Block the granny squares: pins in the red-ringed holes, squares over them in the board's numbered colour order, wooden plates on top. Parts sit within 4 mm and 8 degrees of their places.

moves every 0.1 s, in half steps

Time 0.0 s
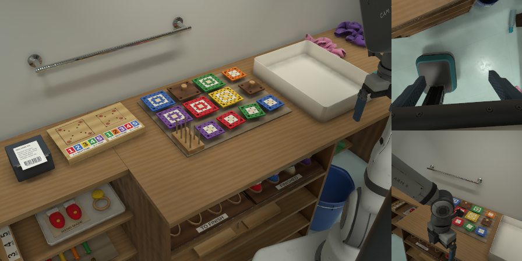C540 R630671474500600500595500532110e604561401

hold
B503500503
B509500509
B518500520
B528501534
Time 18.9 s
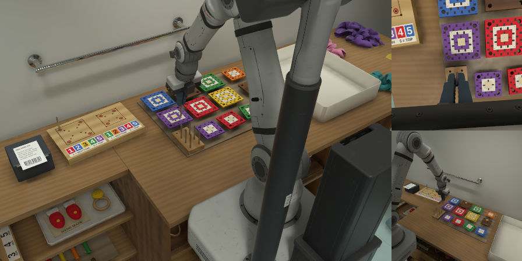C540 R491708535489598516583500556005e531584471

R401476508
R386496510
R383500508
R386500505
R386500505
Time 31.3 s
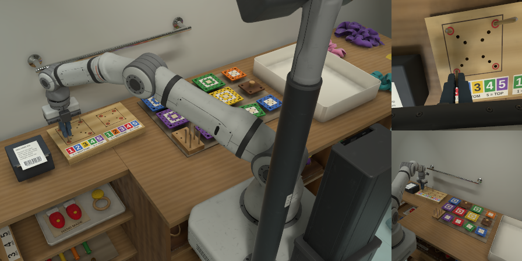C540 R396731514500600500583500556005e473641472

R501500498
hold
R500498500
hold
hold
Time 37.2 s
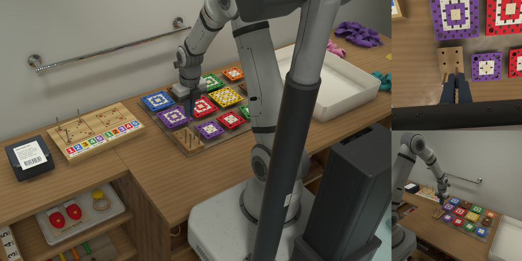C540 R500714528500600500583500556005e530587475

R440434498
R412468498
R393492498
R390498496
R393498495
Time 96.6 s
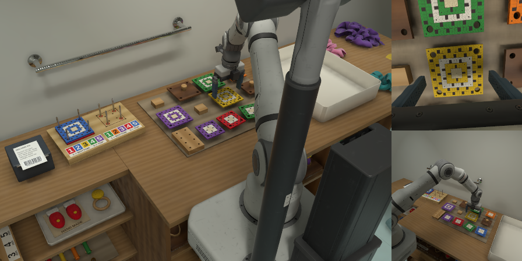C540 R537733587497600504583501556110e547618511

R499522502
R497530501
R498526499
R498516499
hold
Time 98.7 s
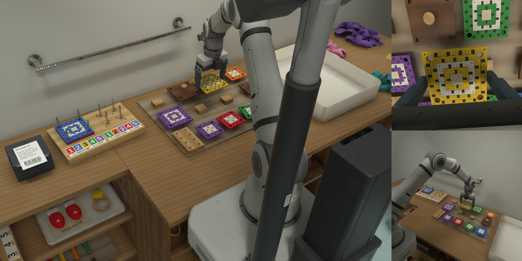C540 R519717580497600504583500556103e539607502

R396500455500498500500
R397500453
R399500454
R396500455499498502500
R396500455
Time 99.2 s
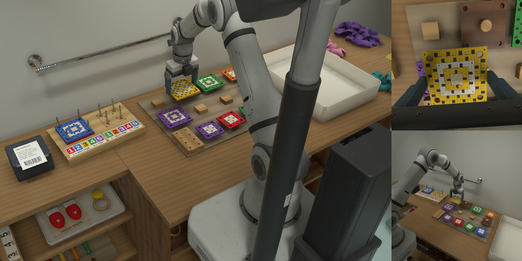C540 R489717567497600504582500557103e526606496

R397500453
R399498454500498500500
R399498454
R396500455
R396500455
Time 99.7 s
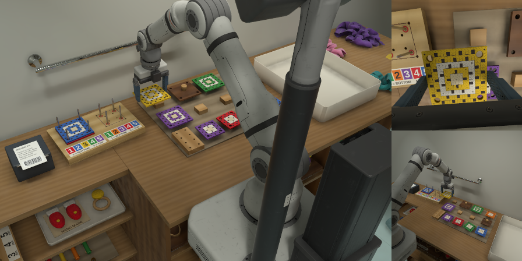C540 R462717556498600504581500558103e512608490

R397500453499498502500
R399498454
R399500454500498500500
R398500456
R396500455
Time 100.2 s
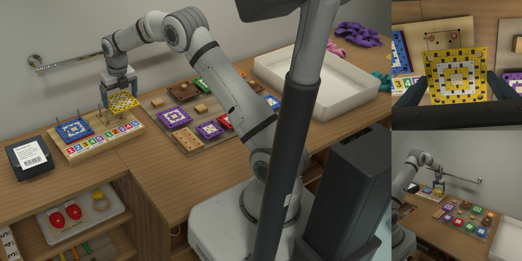C540 R436717544498600504581500559103e498614485

R396498455499498502500
R397500453
R399500454
R399500454502498501500
R402502456
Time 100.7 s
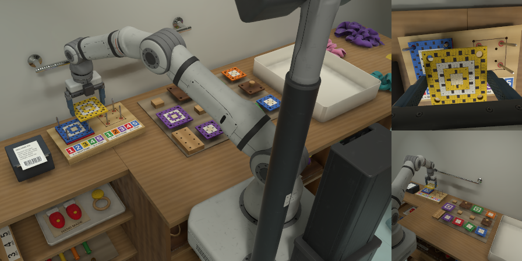C540 R409717533497600504580500561103e484627480

R411506462
R439518474
R469526486
R490520494
hold
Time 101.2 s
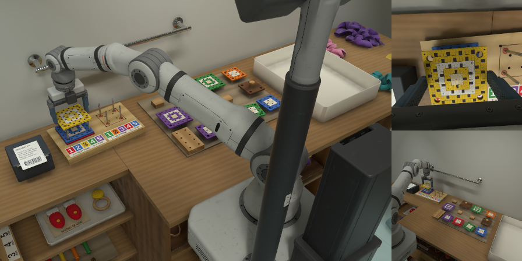C540 R398722528497600504580500561103e476640477

hold
R502500501
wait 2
R502510501
R502522501
R502532501
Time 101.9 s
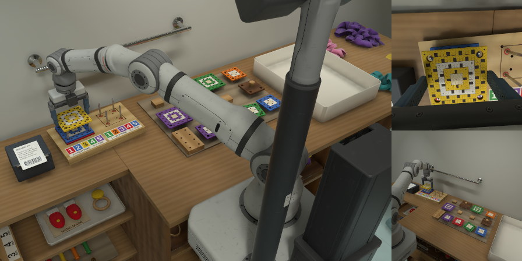C540 R398725528497600504580500561103e476641478

R500538500
R500542500
R500542500
R500532500
R500520500
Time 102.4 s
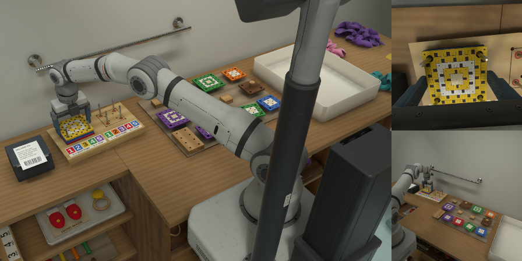C540 R398734528497600504580500561103e475646479

hold
R500504500
hold
hold
R500500500500500500510
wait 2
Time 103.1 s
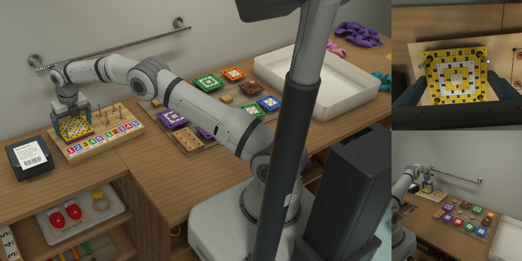C540 R398735528497600504580500561110e474647479

hold
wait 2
R501480498
R503458499
R505430503
R514418511
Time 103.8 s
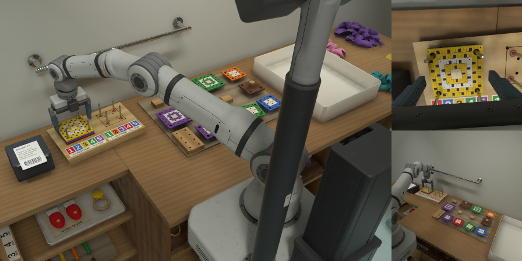C540 R398728528497600504580500561110e476643478

R542434531
R573462549
R591486563500502500500
R593496566
R591500565502502501500
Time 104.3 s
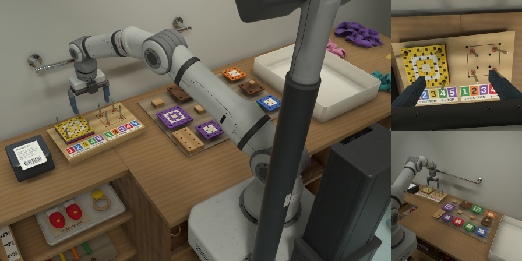C540 R416718541497600504580500560110e486628483

R591500565
R593498566
R593500566
R593502566500502500500
R591500565502502501500
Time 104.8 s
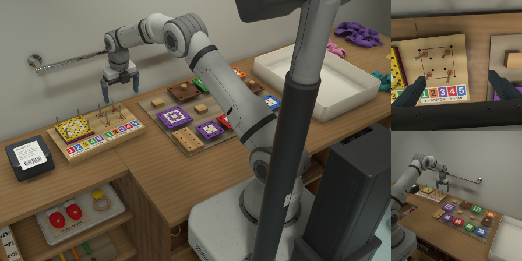C540 R438719556496600505580501559110e499621492

R591498565
R592500564
R591500565501502498500
R593500566
R593500566502502501500
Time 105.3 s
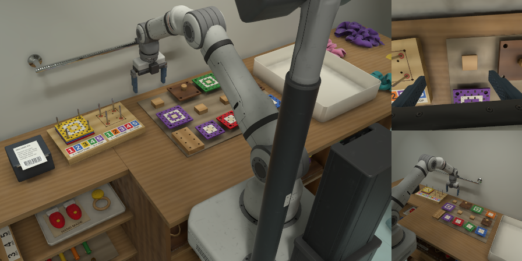C540 R464718574496600506581500558110e511620500

R593500566502502501500
R591500565
R591500565
R592502564502502501500
R593500566
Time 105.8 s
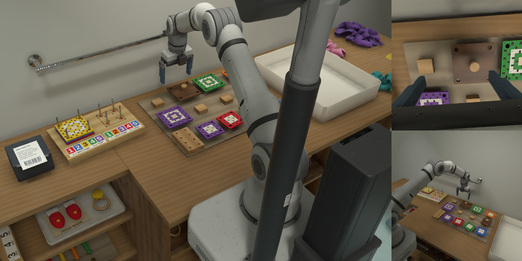C540 R488719591495600506582501557110e524623508

R591500565
R591502565501502498500
R591504565
R589512562502502501500
R574538552
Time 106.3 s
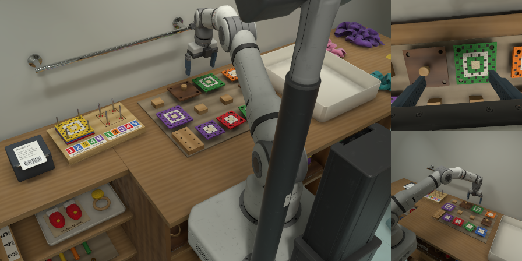C540 R512720608494600507583501556110e536634517

R556560539
R529564522
R511548509
R500524500
hold
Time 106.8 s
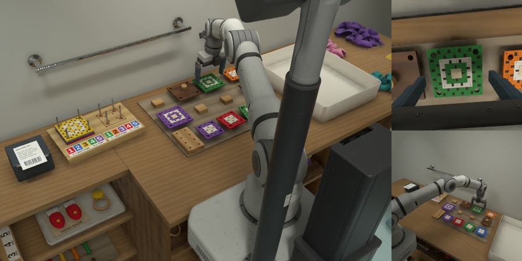C540 R520733613494600507583501556110e540645522

R500500500
hold
R500502500
R500512500
R497522501
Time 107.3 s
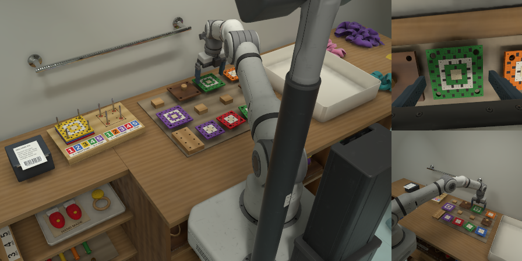C540 R520734613494600508583501556110e539646522

R497528501
R498526499
R500516500
hold
R500500500
R501500498500500500483
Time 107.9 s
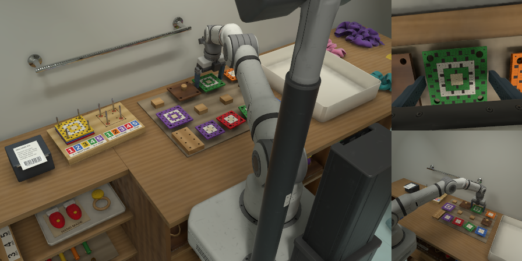C540 R519739613494600508583501556110e539649523

hold
hold
hold
hold
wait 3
R500482500
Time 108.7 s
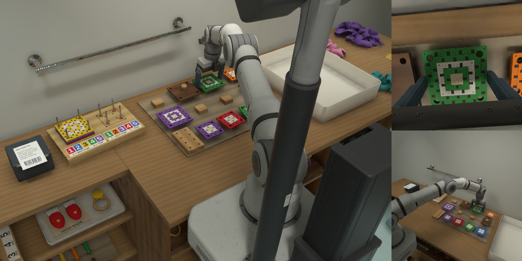C540 R519739613494600508583501556103e539649522

R500460500
R497432498
R491416492
R468416476
R443432458
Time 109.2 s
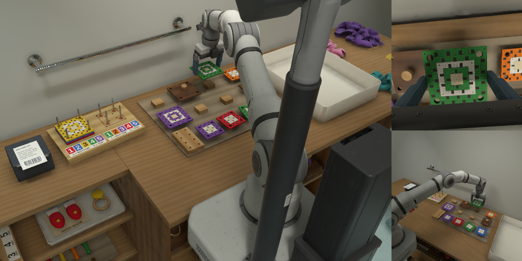C540 R515721610494600508583500556103e538638519

R424462444
R414486438500498500500
R410498436
R409498435
R410498436
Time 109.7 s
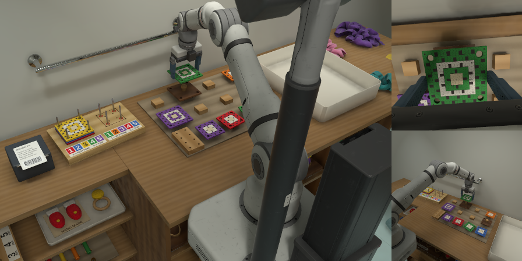C540 R492717594494600508582500557103e527624510

R410500436500498500500
R410500436
R409500435
R411500434497498501500
R411498434
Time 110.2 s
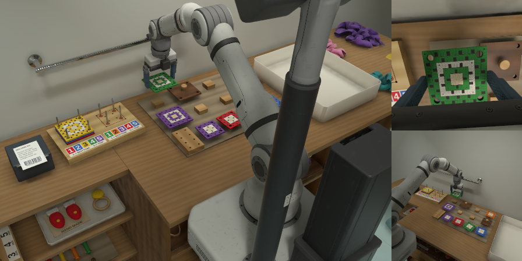C540 R469718578495600507582500558103e515619502

R410498436500498500500
R409500435
R409500435
R410500436499498502500
R410500436
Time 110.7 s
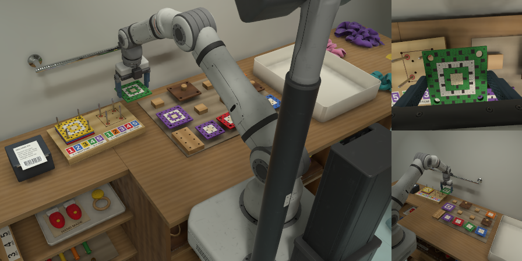C540 R445718561495600508581500559103e503618493

R410500436
R410498436500498500500
R411498434
R410500436
R410500436
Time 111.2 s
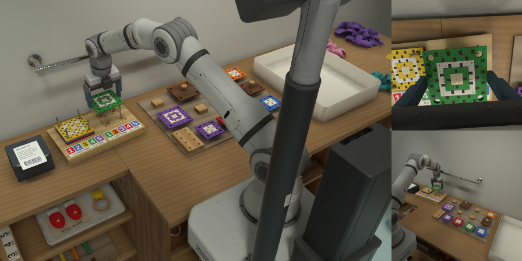C540 R424718546495600508580500560103e491623485

R410500436499498502500
R410500436
R414502438
R424506444500498500500
R449516461
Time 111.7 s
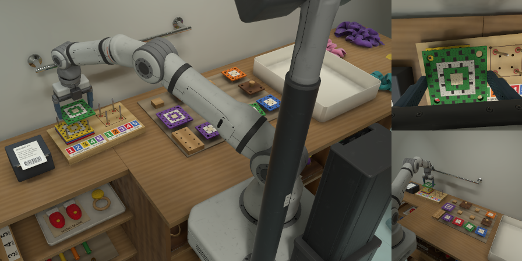C540 R401718531494600507580500561103e479633477

R474526482
R491522495
hold
hold
hold
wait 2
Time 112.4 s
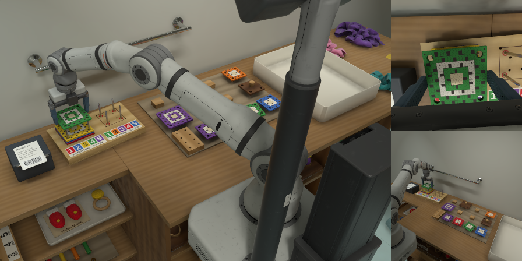C540 R398722528494600507579500561103e477637477

R501508498
R501518498
R501530498
R500534500
R500538500
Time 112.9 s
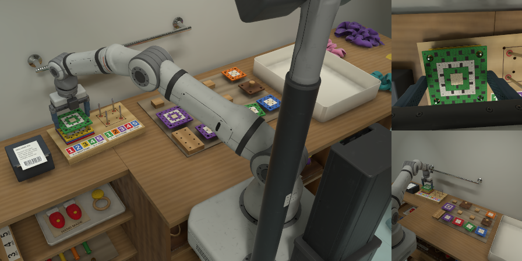C540 R398728528494600507579500561103e476639477

R500534500
R500526500
R500518500
R500510500
hold
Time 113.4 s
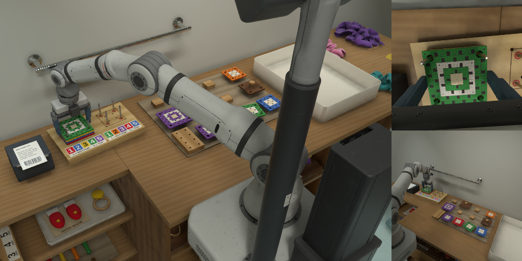C540 R398734528494600507579500561103e475643478

hold
R500500500500500500510
hold
hold
hold
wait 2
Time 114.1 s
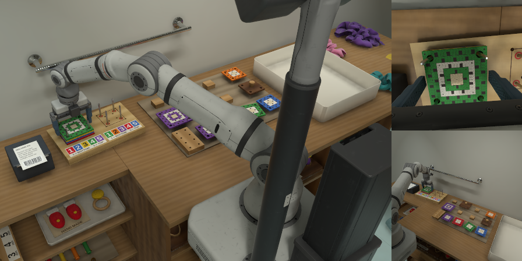C540 R398734528494600507579500561110e475643478

R500480500
R503458499
R511432502
R526422507
R558438517500502500500
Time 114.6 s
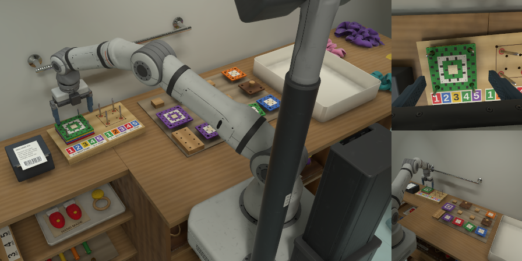C540 R400722529494600507579500561110e478634477

R590470525498502499500
R608492531498502499500
R609498532498502499500
R609500532499502497500
R609500532499502497500
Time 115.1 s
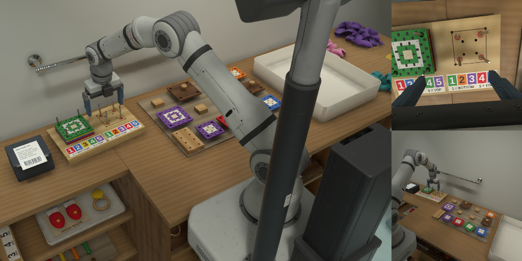C540 R429718537495600507581500559110e492615480

R609502532498502499500
R610500530498504499500
R609500532
R609500532498502496500
R609502532498502496500
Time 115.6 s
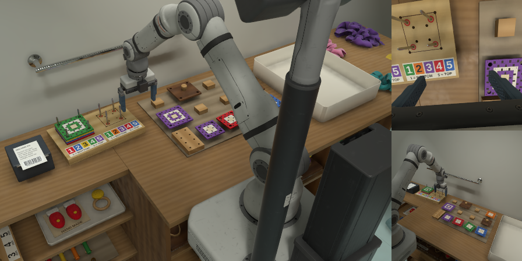C540 R458719545496600505582500557110e507605484

R609502532
R609504532498502499500
R606512530498504499500
R588538526
R564560518
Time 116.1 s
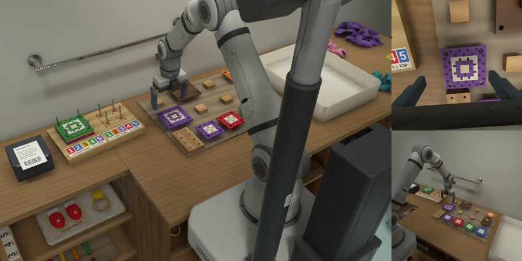C540 R483724552496600504583501556110e520602489

R536564510499500497500
R514550504
R502526501
hold
hold
hold
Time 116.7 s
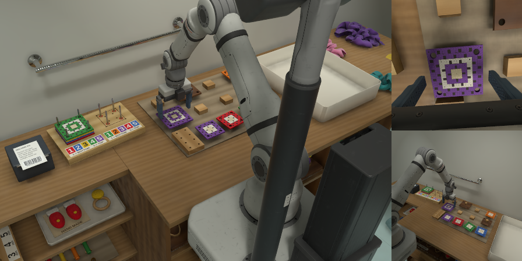C540 R486733553497600504583500556110e519607494

hold
R500512500
R500522500
R500530500
R500526500
R501516498
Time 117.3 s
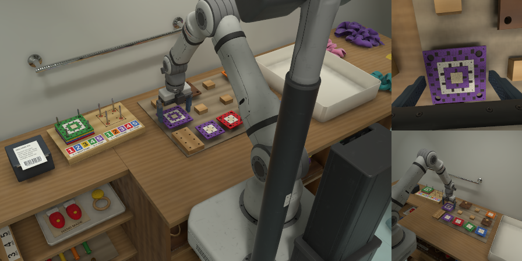C540 R486738553498600504583500556110e518610496

R500506500
hold
R500500500500500500483
hold
hold
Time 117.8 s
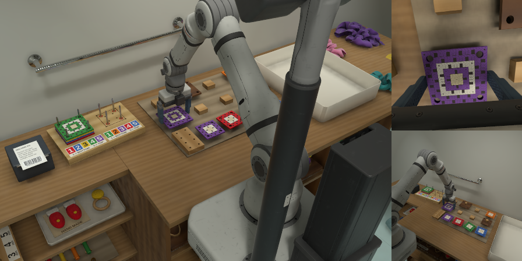C540 R486739552498600504583500556104e518610496

hold
hold
hold
R500482500
R500460500
R497432498
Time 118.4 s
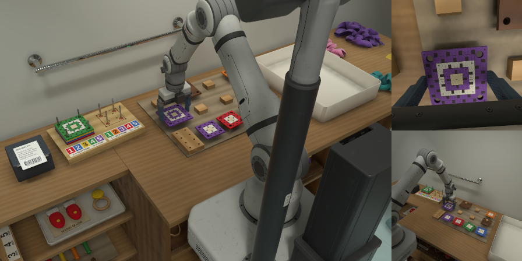C540 R486735553497600504583500556103e519608495

R489414495
R461416488
R433434480
R409464472500498500500
R397486469
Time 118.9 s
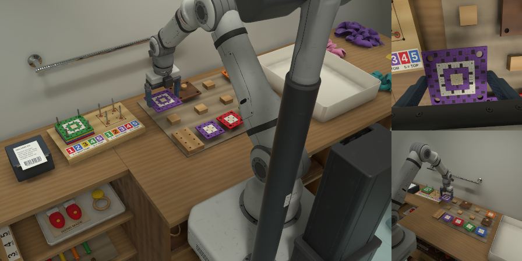C540 R474718549498600504583500556103e516601486

R393498467500496500500
R392500469
R392500469499498502500
R392500469499498502500
R394500470
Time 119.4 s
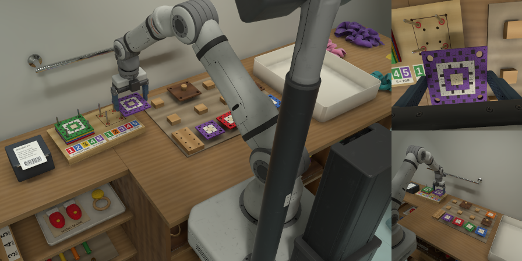C540 R446717541498600504582500558103e502608483

R395500468500498500500
R395500468
R392500469499496502500
R392500469
R394500470
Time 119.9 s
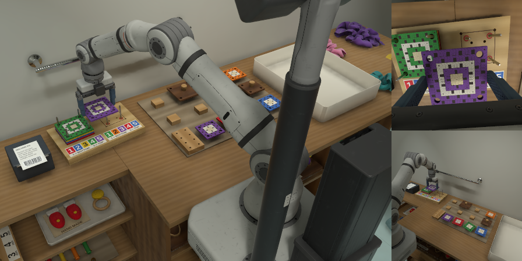C540 R420717534498600503580500560103e487622480

R398502471502498501500
R409506472
R437518480
R467526492
R489520498
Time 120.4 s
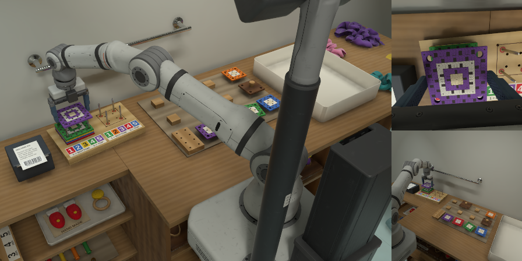C540 R398721528498600504580500560103e476640478

hold
hold
hold
R500508500
R498518499
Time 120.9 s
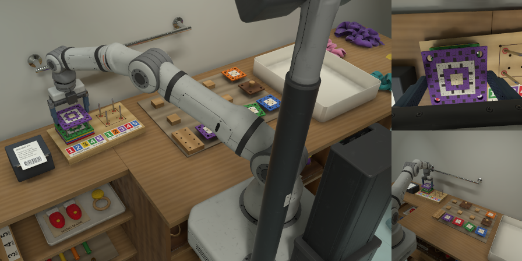C540 R398722528497600504580500560103e476641478

R498526499
R500530500
R502530501
R502530501
R500524500
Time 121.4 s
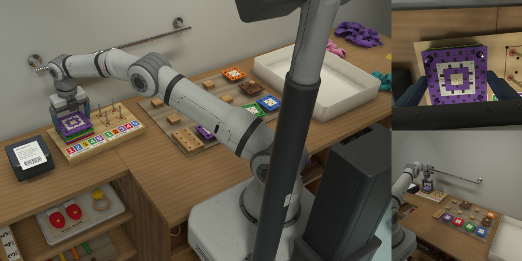C540 R398730528497600504580500560103e475645478

R500516500
R500506500
hold
hold
R500500500500500500510
hold
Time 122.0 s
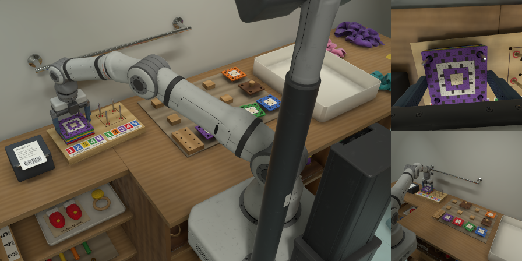C540 R398732528497600504580500560103e475646479

hold
R501498498
hold
hold
hold
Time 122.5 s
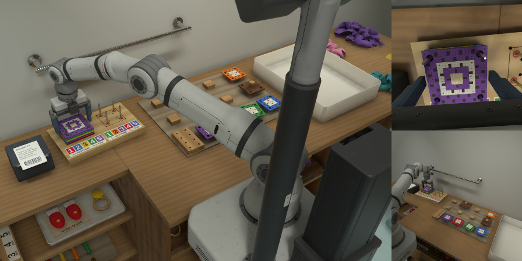C540 R398732528497600504580500560110e475646478

R500480500
R502460501500498500480
R517434503500496500500
R537428509500492500500
R569446517500484500500
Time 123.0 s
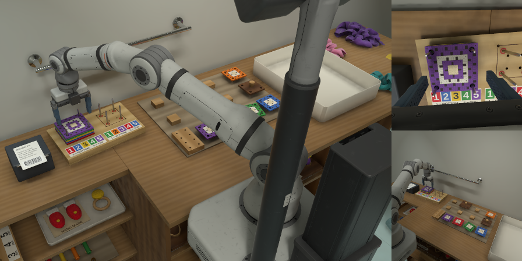C540 R401721529497600504578500563098e478636478

R597478522500478500500
R613496527500476500500
R614498525500474500500
R614500525498474499500
R613500527499474497500
